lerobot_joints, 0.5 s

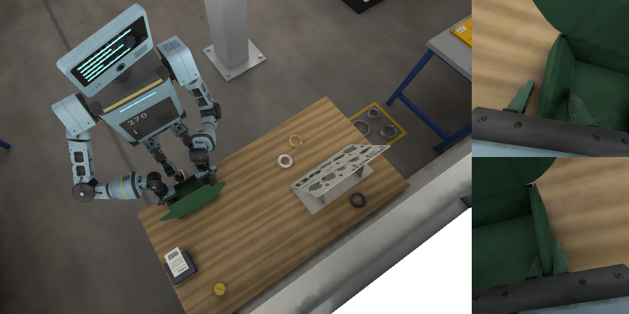R joints 54 36 -81 108 22 -77 78, 433 -147 25, 48 -1 -88, -3 -100 0, 9. L joints 24 10 -36 106 7 -89 39, 436 81 47, 42 -10 -90, -3 -99 10, 56. Torso joints 514. Base. Camera 911 66 1435, -35 14 -93, 53 84 -7
{"right_j1.pos": 53.7, "right_j2.pos": 36.2, "right_j3.pos": -81.1, "right_j4.pos": 108.3, "right_j5.pos": 22.3, "right_j6.pos": -76.6, "right_j7.pos": 78.0, "right_grip.pos": 8, "left_j1.pos": 24.1, "left_j2.pos": 9.7, "left_j3.pos": -36.5, "left_j4.pos": 106.0, "left_j5.pos": 7.0, "left_j6.pos": -89.2, "left_j7.pos": 38.8, "left_grip.pos": 51, "t1.pos": 514.2, "forward.pos": 0.0, "left.pos": 0.0, "turn_left.pos": 0.0}

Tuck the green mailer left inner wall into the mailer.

{"right_j1.pos": 53.6, "right_j2.pos": 36.1, "right_j3.pos": -81.2, "right_j4.pos": 108.3, "right_j5.pos": 21.7, "right_j6.pos": -76.3, "right_j7.pos": 78.2, "right_grip.pos": 0, "left_j1.pos": 24.2, "left_j2.pos": 10.6, "left_j3.pos": -39.6, "left_j4.pos": 103.9, "left_j5.pos": 0.4, "left_j6.pos": -87.1, "left_j7.pos": 39.1, "left_grip.pos": 51, "t1.pos": 514.1, "forward.pos": 0.0, "left.pos": 0.0, "turn_left.pos": 0.0}
